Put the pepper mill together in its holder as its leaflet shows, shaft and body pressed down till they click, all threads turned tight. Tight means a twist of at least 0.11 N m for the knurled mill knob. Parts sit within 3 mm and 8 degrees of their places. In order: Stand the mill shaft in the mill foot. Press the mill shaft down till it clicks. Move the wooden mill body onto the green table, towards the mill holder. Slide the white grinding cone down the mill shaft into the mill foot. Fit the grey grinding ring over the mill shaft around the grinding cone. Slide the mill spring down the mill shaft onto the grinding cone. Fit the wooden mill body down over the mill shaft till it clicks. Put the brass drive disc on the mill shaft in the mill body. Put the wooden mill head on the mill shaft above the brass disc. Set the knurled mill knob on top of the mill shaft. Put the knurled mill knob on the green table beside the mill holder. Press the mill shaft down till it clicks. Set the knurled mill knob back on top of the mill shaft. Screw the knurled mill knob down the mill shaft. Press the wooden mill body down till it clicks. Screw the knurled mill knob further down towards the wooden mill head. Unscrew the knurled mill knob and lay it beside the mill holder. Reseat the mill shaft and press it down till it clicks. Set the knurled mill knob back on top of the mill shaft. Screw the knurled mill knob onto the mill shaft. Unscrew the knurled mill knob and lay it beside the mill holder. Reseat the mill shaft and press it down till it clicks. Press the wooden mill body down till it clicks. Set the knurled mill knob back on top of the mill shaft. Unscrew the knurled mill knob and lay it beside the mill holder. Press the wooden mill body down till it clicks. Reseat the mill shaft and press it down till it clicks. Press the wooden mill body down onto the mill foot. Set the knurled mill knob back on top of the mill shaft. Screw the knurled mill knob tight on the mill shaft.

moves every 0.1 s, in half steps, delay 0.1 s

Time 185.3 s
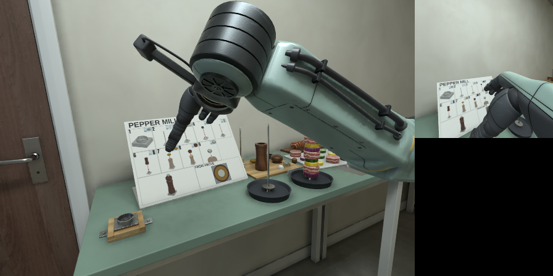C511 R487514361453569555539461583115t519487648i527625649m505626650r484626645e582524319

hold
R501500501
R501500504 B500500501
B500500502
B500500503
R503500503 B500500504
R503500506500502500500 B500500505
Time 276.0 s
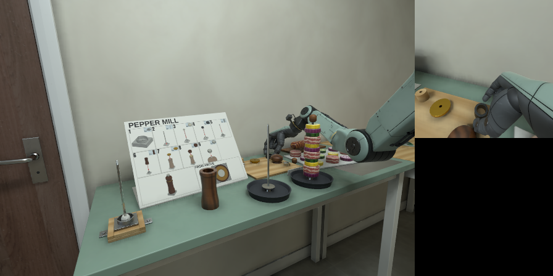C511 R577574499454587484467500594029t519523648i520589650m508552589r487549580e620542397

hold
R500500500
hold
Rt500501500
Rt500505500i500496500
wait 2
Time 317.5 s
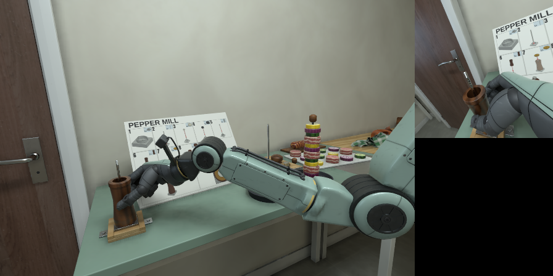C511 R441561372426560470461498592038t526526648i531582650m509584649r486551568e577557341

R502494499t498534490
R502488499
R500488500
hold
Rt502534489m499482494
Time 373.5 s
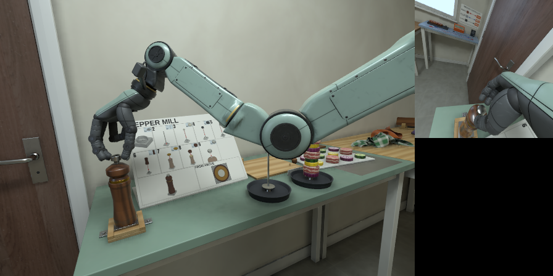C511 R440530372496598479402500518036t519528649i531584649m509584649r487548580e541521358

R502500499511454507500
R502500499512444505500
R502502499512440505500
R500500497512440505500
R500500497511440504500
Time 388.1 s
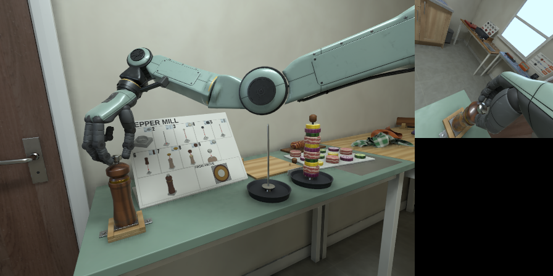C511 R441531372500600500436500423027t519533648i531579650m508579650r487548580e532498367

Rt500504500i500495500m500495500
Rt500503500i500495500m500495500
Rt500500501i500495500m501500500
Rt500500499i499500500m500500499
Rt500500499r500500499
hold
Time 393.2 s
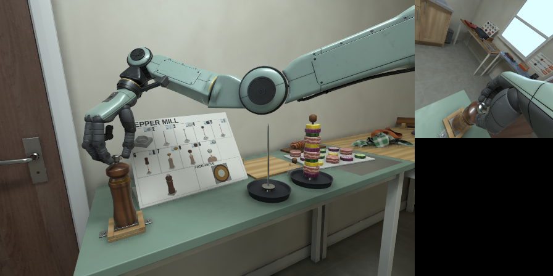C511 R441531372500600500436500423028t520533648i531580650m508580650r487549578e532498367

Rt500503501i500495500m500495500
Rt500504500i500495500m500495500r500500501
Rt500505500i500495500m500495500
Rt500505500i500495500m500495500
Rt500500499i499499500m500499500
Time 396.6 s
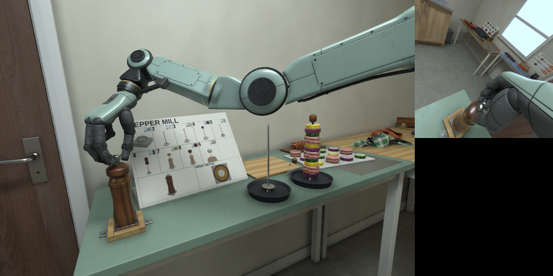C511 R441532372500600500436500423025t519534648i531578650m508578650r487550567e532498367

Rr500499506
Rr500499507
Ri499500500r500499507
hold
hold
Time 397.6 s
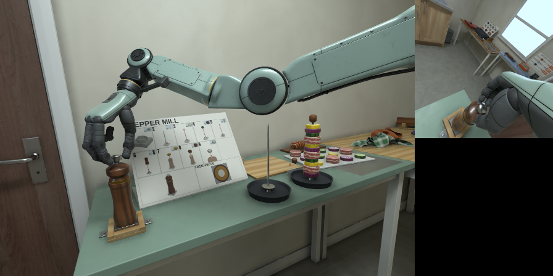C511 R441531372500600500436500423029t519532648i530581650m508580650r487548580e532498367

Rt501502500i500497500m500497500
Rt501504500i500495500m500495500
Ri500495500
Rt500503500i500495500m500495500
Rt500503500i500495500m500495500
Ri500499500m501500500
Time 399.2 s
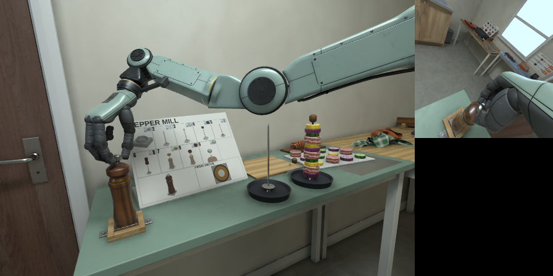C511 R441531372500600500436500423019t520535648i531574650m508574650r487548578e532498367

hold
Ri499495499r500500497
Rt501509498r500501497
R500498500t500510497m499495498r500501497
R500494500r500501497
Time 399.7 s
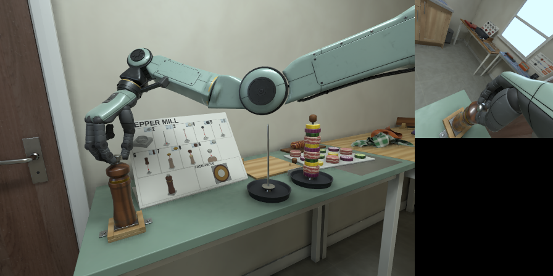C511 R441531372500600500436500423017t520537648i530573650m508573649r487549572e532498367

R500492500i499494498r500501497
R502492499t501510497
Rr500501498
R500498500t501511497r499502499
Rt501512497i499494498m500494498
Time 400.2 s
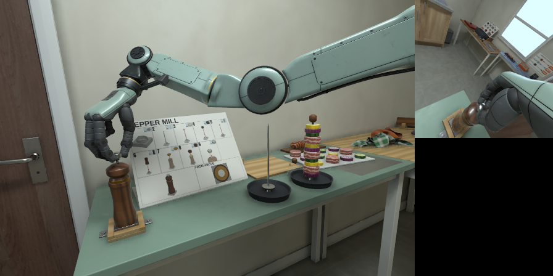C511 R441530372500600500436500423016t519537648i530573650m507573649r487551568e532498367

Rt501513497i499493498
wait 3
R500500500
R500504500
hold
R500504500
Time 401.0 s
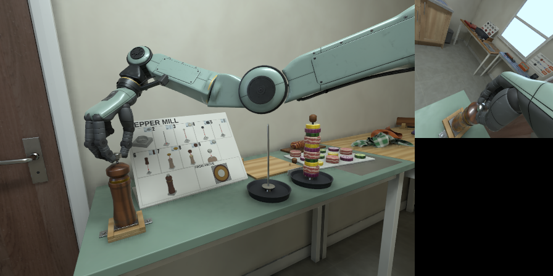C511 R441530372500600500436500423016t519538648i530573650m508573650r486552568e532498367

hold
hold
hold
R502500499t500506498i500496499m500497499
Rt500501500i500499500m500499500
Rt500499500i500501500m500501500
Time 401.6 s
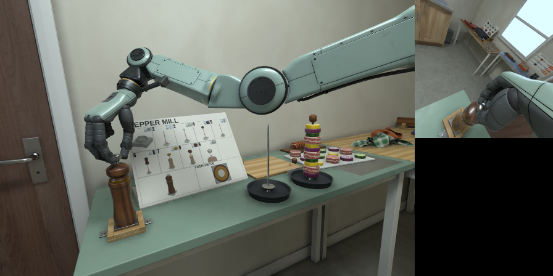C511 R441531372500600500436500423017t519537648i531573650m508573650r486552568e532498367

hold
Rt500499500i500501500m500501500
Ri500502500m500501500
Rt500496500i500505500m500505500
Rt500496500
Rt500497500m500505500r500499502
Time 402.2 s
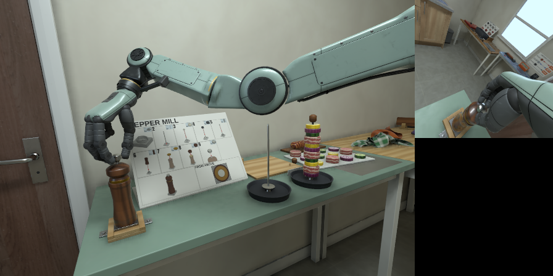C511 R441531372500600500436500423026t519533649i531578650m508578650r486552568e532498367

Rm500502500r501497507
Ri500501500r501497508
Rr501498508
Rr500499505
Rr500500504
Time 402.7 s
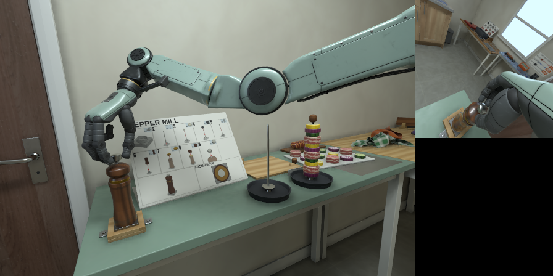C511 R441531372500600500436500423029t519532649i531580650m508580650r487549578e532498367

hold
R500492500t500497500i500504500m500504500r500500501
R500478500t500495500i500506500m500506500
R501472502498504501500i500505500
R501476502498512504500
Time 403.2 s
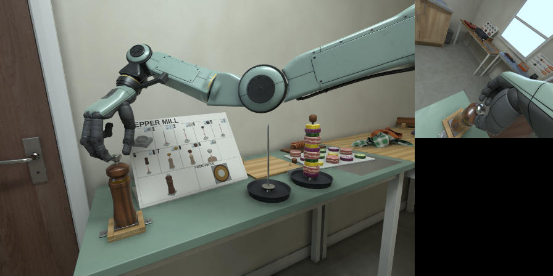C511 R440528372500600500436500423037t519528649i531584650m508584650r487549580e532497367

R501484502497520505500
R501488502495526507500
R504490502494530508500
R504490502492532509500
R503490500492534509500
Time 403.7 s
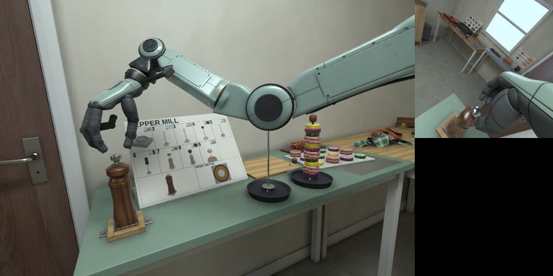C511 R441523372493600496420492440040t519527649i531586650m508586650r487548580e535507366

R503490500492534509500
R503490500492532509500
R503490500492532509500
R503490500494534508500
R503490500494534508500
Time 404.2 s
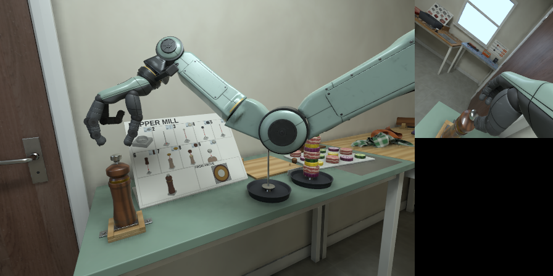C511 R441520372481598493406479473040t519527649i531586650m508586650r487548580e543522362

R503490500493532511500
R503492500495532510500
R503490500494532508500
R502490499494530508500
R500494500495526507500
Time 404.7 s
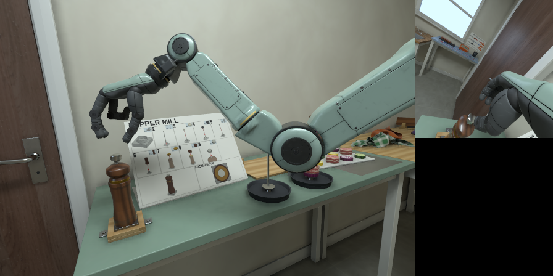C511 R441517372471595494404471502040t519527649i531586650m508586650r487548580e546529358

R500494500497520505500
R502496499498516504500
R502498499497512503500
R500498500498506501500
hold
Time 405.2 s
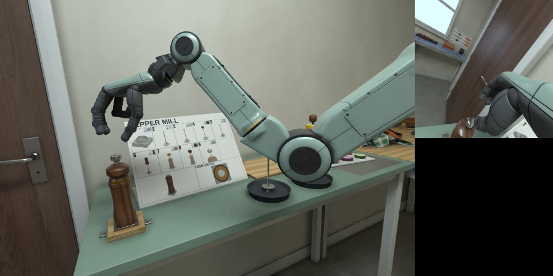C511 R441516372466594496407467519040t519527649i531586650m508586650r487548580e548533354

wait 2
Rt506502501i500505500m500501500
Rt535518497i502527499m501516504r500499508
Rt558542483i503555490m500549502r498510540
Rt557564462i503567477m499571490r494559563
Rt525573448i501555471m497572474r491612537
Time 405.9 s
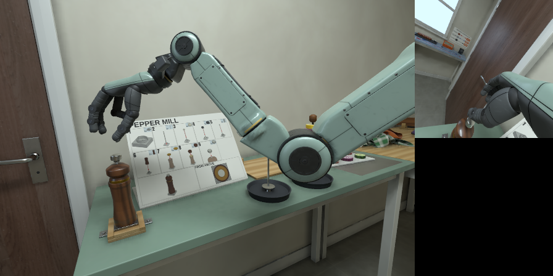C511 R441516372466594496407467519051t566552642i533626646m508618655r486550606e548533354

Rt493561453i500527481m498544476r493613496
Rt482535473i500510491m499519486r497570472
Rt491511492i499498502m500503498
Rt496493507i493477518m499479513r500495504
Rt494475515i488438531m499416516r502441526
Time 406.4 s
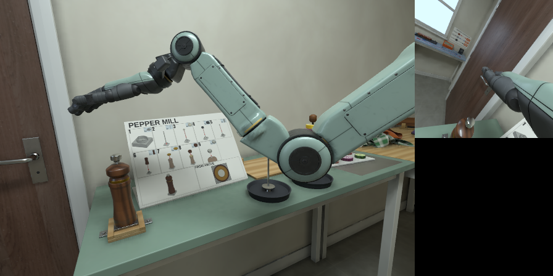C511 R441516372466594496407467519029t572622589i533664624m506675630r478672618e548533354

Rt481459515i491407524m501384477r507391504
Rt467448504i497417508m503409450r508392457
Rt467455494i500451497m503459446r506437442
Rt476471494
Ri500495499m500498491r501498489
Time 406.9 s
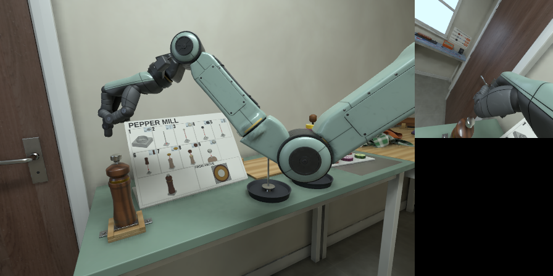C511 R441516372466594496407467519000t539562602i522562650m508554595r486549590e548533354

Rt493498494i500497499r500500493
R500506500t497498496i501496499m500500499r500500494
R500518500t498499498i501497499
R500528500t499500498
R500532500t499500499i500499500
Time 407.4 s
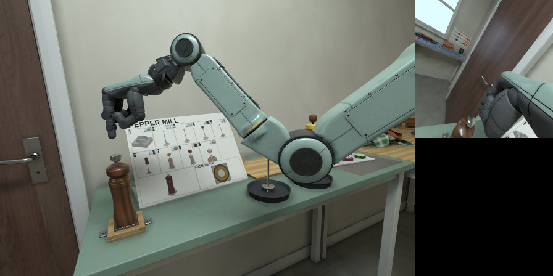C511 R441519372466594496407467519000t528553597i523558649m508553590r487548580e550534353

R500528500
R500520500
R502514499
hold
hold
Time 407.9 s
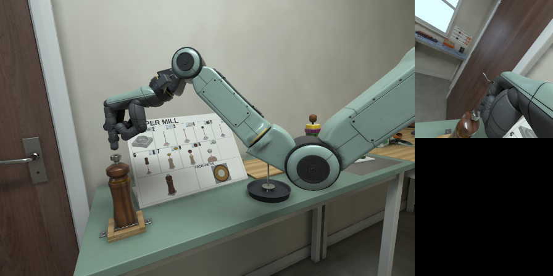C511 R441525372466594496407467519000t527553596i523557649m508553590r487548580e552537353

hold
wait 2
R498504501
R498508501
R500510500
R500508500
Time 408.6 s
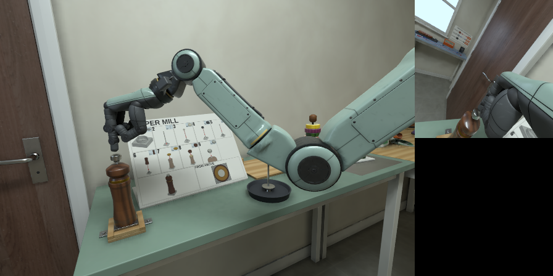C511 R441526373466594496407467519000t527553597i523557649m508553590r487548580e552537352

R500506500
R500504500
R500504500
R500506500
hold
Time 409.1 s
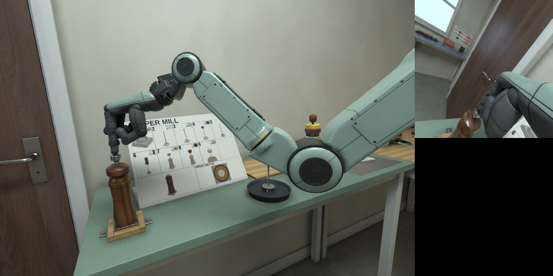C511 R441527373466594496407467519000t527553597i523557649m508553590r487548580e553538352

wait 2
R500506500
R498510501
R498512501i499501500
R499514498
R497516500
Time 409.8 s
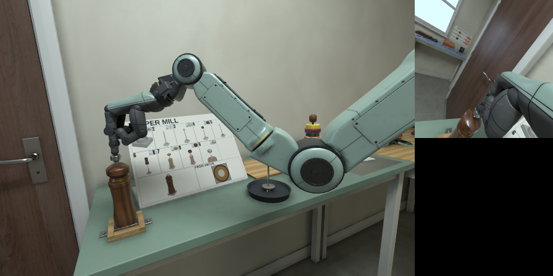C511 R441527372465594496408466519000t527552597i523557649m508553590r487548580e553538352

R497518500i499502501
R497520500
hold
hold
Ri500499500
hold
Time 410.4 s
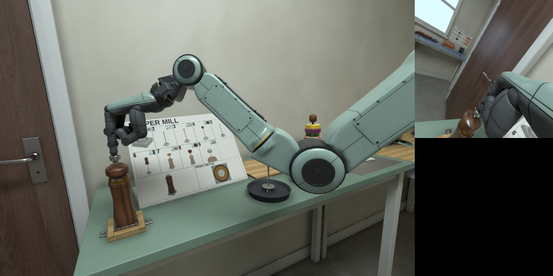C511 R441527372464593496408466519000t527553596i523559650m508553590r487548580e553538352

Ri500498499
hold
R498520501
Ri500501501
hold
hold
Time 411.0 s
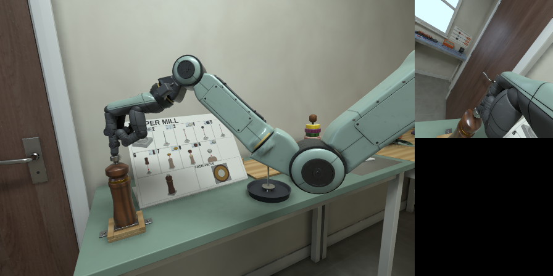C511 R441527373464593496408466519000t527552597i523559649m508553590r487548580e553538352

R500520500i500498499
hold
R500520500i500497499
R500522500i500496499
hold
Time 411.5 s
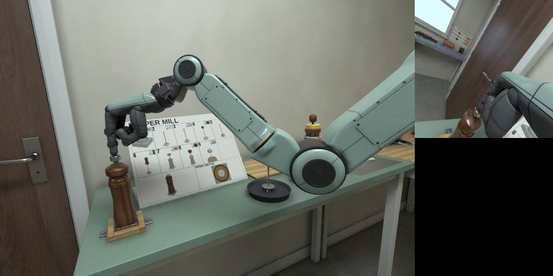C511 R441527372464593496408465519000t527553596i523561650m508553590r487548580e554539352

Ri501495498
Ri501495498
Ri501495498
Ri500499500
hold
